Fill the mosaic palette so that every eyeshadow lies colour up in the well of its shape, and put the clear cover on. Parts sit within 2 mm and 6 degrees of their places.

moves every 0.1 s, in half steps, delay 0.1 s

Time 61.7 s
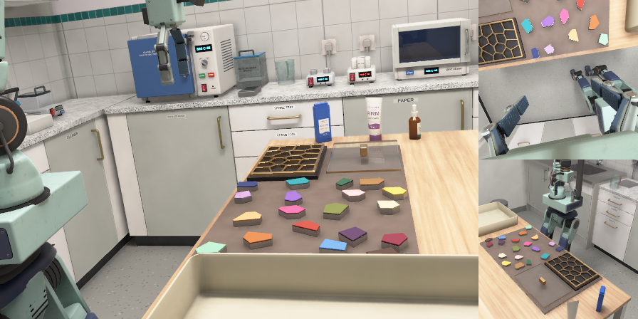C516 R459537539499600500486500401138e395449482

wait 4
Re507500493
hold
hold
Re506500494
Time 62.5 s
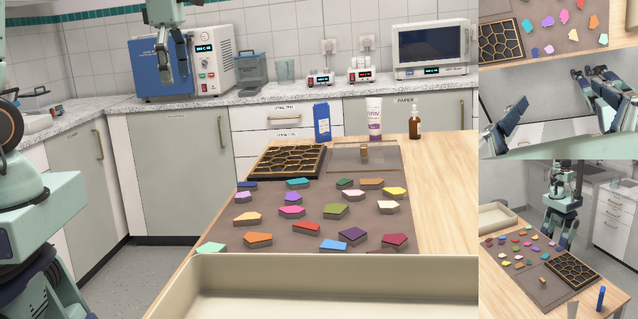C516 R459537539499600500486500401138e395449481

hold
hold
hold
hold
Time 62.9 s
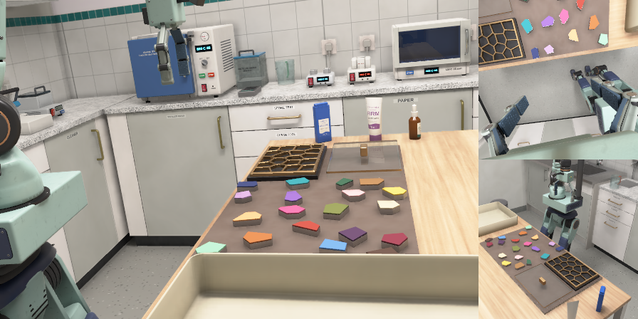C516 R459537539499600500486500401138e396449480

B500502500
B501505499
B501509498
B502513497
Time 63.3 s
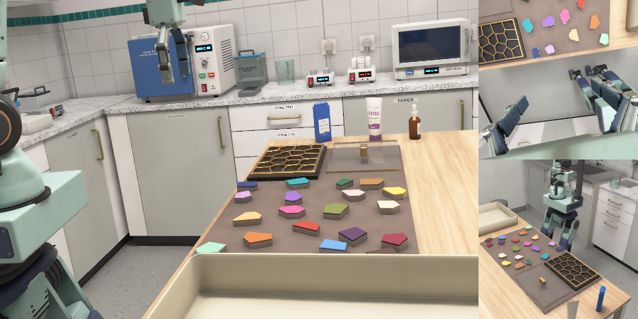C516 R459537541499600500486500401138e397449482

B502516496
B503520496
B503524495
B503527495
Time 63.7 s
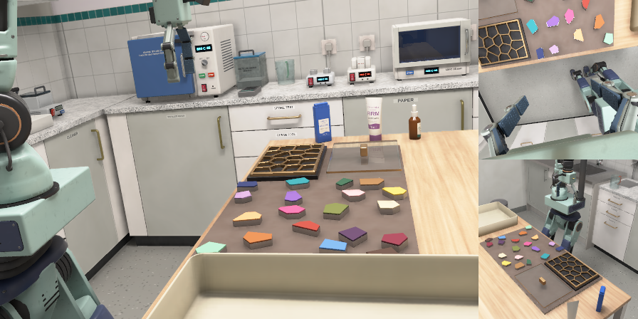C516 R463537548499600500484500401138e399449490

B503529494
B504531493
B505533493
B505535493
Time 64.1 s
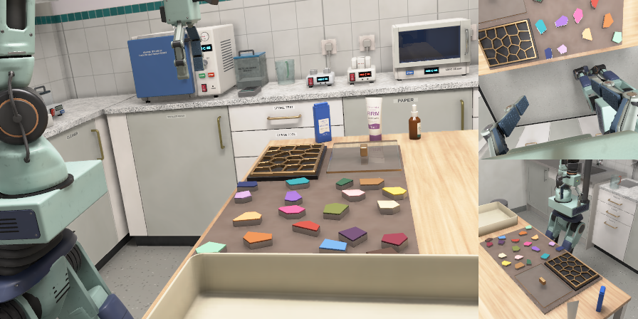C516 R468537559499600500482500402138e403449502

B505537492
B505538492
B505539492
B505539492
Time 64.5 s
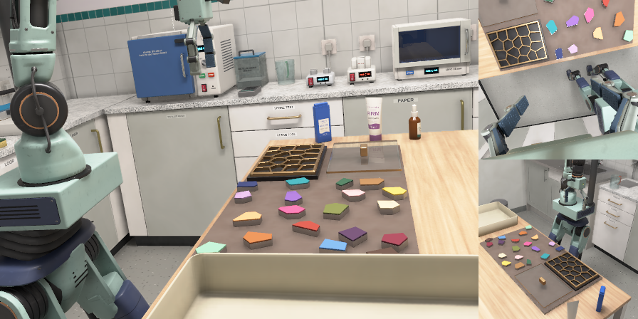C516 R474537573499600500480500402138e408449517

B505538492
B505537492
B505537492
B505536492
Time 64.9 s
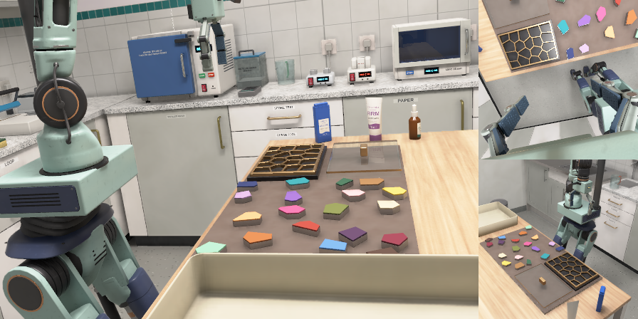C516 R481537586499600500478500403138e414449532

B505534493
B504532493
B504529494
B504527494
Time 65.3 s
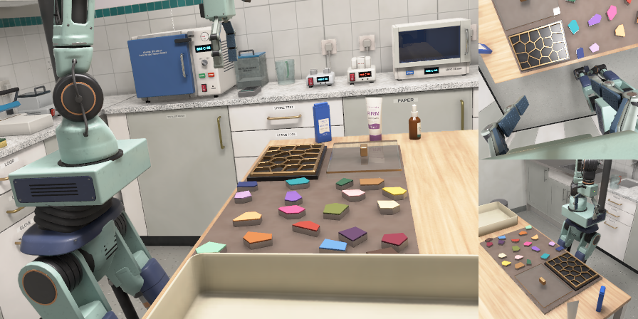C516 R487537598499600500476500403138e419449545

B503524495
B502521496
B502517496
B502514497
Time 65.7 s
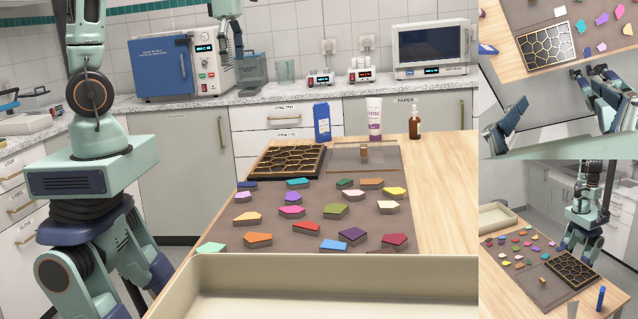C516 R492537605499600500474500403138e423449554

B502510498
B501506499
hold
hold
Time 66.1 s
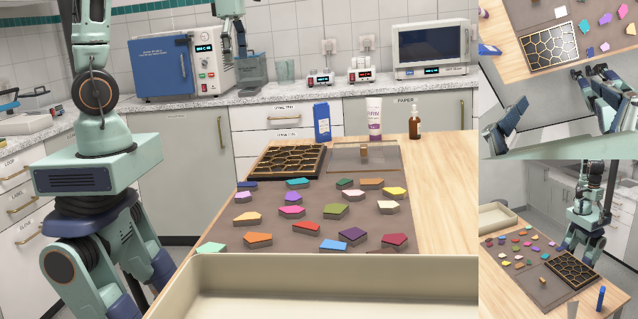C516 R493537608499600500474500403138e424449556

hold
hold
hold
R506506490500492500460
R514512473500482500460
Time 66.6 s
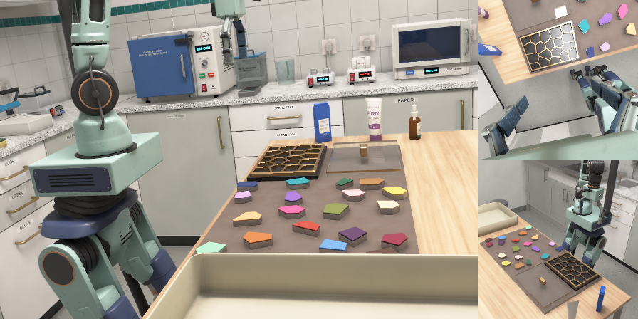C516 R493537607499600500475500403138e424449556

R524524454500468500460
R531536442500458500460
R537548429500448500461
R544556421498442499500
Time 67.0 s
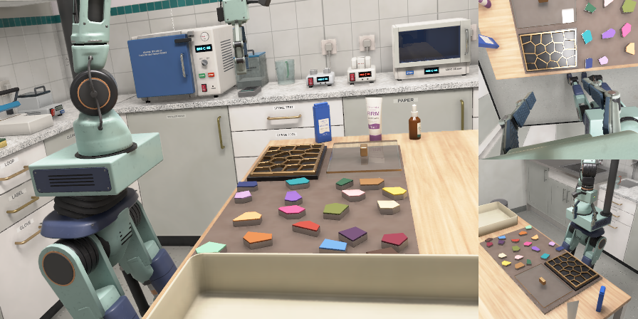C516 R499543597499600500500500400096e426450555

R544564417498440499500
R543568419498442499500
R540570424501444498500
R539574425501446498500
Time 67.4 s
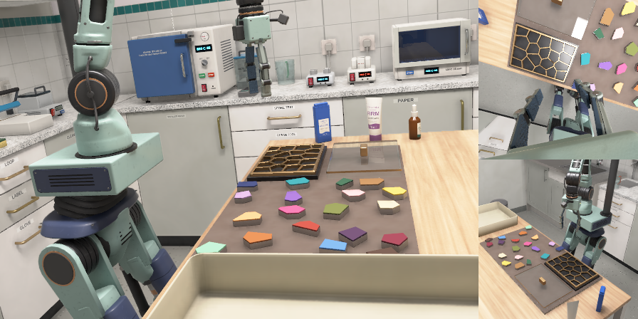C516 R508557579499600500542500409079e434451552

R540578428498448499500
R538582431498450499500
R534584437498454499500
R530584443499458497500
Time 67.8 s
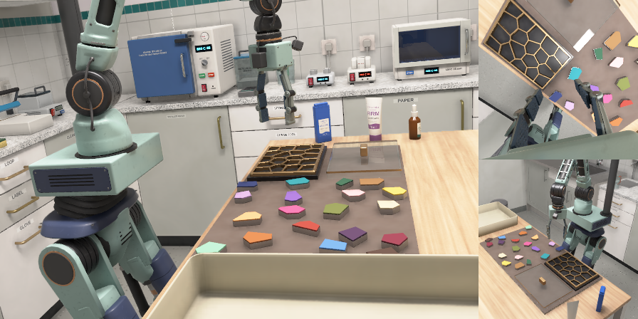C516 R516575564499600500573501432079e447456548

R524582454499466497500
R519576462498474499500
R512558477498484499500
R507542488499490497500
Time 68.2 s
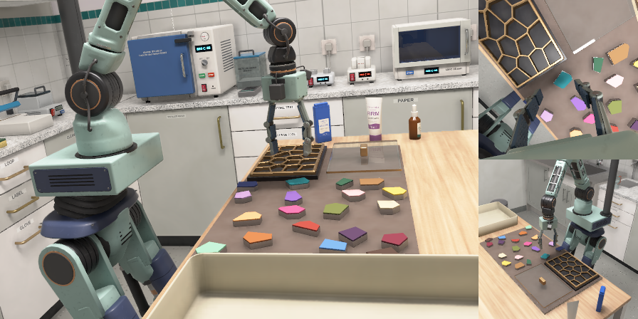C516 R521592555499600500587501451079e458463543

R503526495
R501514498
R500506500500500500500
hold
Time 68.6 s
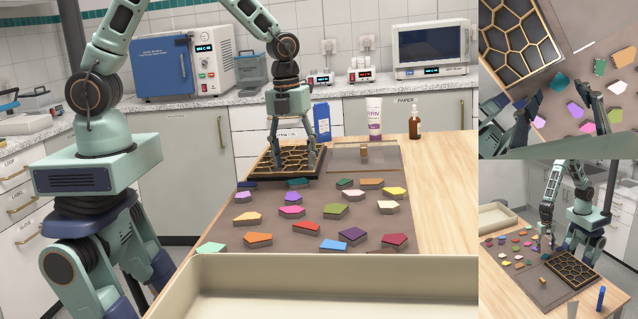C516 R522597554500600500589500454079e460464543

hold
hold
R501518498
R501538498
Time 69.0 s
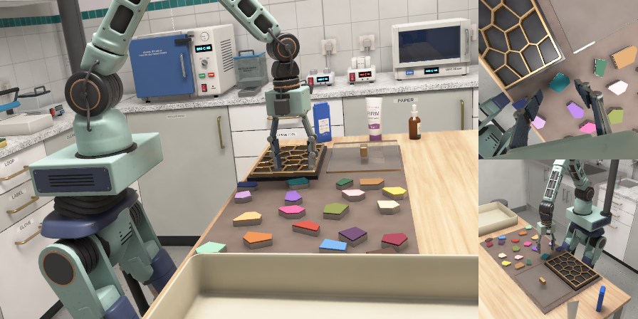C516 R521598553500600500589500454079e461465543

R503542499
R500532500
R500520500
R499514502500500500480
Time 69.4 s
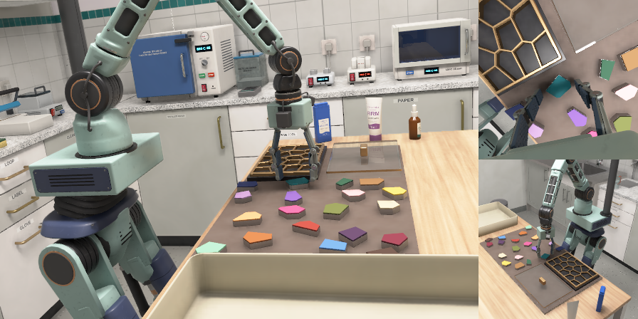C516 R522606553500600500589500454079e465468543

hold
R500498500
hold
hold
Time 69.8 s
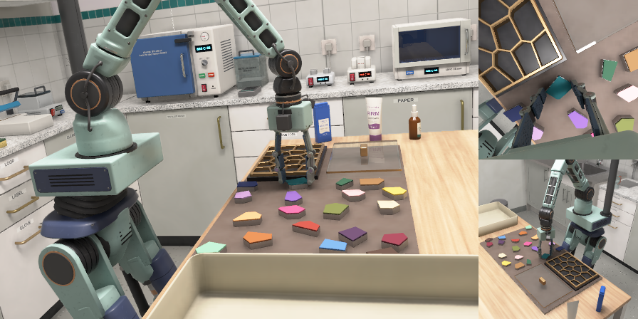C516 R522606553500600500589500454062e466468543

hold
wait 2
R500482500
R502462501
R503454507500510500500
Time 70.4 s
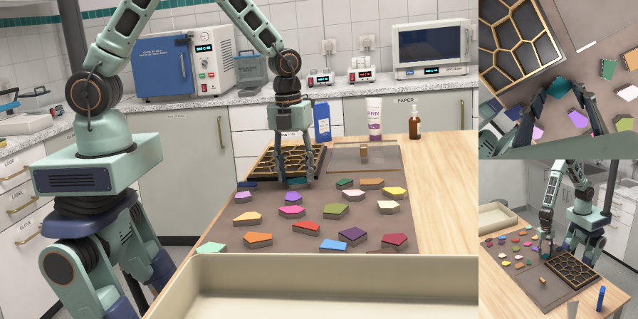C516 R522604553500600500589500454062e463467543

R504458512500522500500
R509468524500540500500
R514480534500556500500
R518490544502570501500
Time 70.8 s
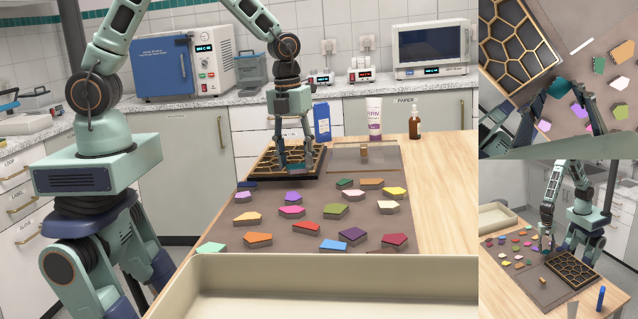C516 R523595557500600500576500435062e460464547

R518496547502578501500
R517498548500582500500
R518498551500584500500
R518500551501584498500
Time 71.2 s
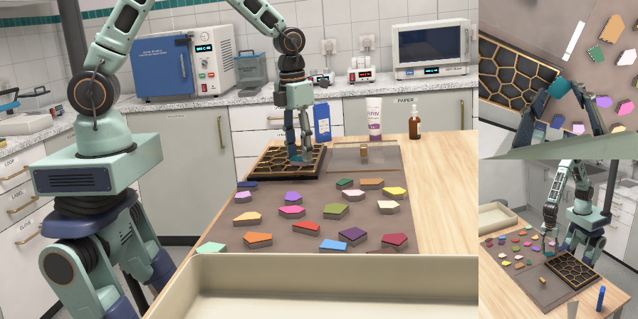C516 R527594567500600500527500404062e463466557

R519500549501584498500
R521502550501584498500
R519504549502584501500
R517508545502576501500
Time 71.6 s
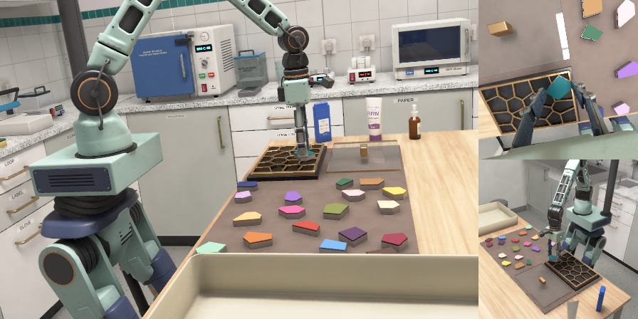C516 R531595578500600500465500406062e464469566

R515508537501564498500
R510510530501550498500
R508510521500536500500
R505508510500520500500
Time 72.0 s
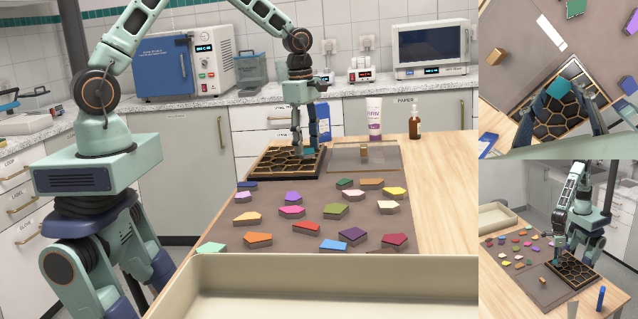C516 R534597586500600500429500430062e466473573

R503504507500510500500
R499502502
R500500500500502500500
hold
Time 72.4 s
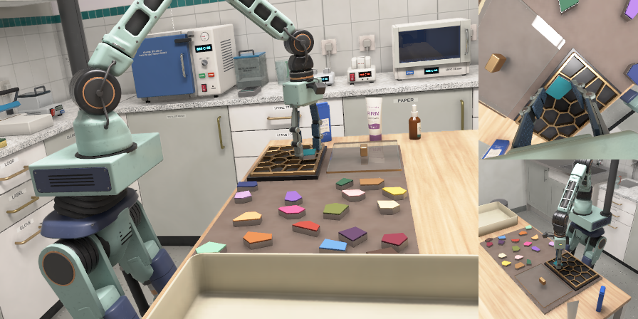C516 R534598587500600500424500436062e466473574

hold
R498512499
R497522501
R497524501
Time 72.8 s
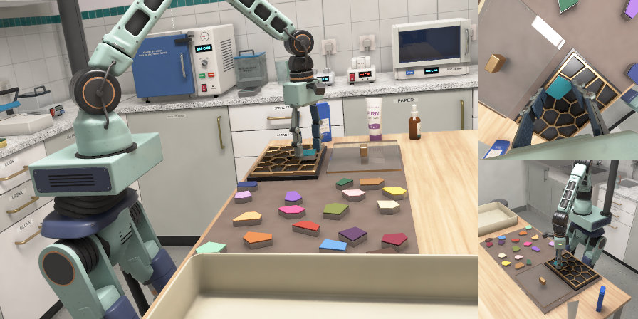C516 R534599587500600500423500436062e467474574

R500518500
R500512500
R500508500500500500510
R500502500500500500508
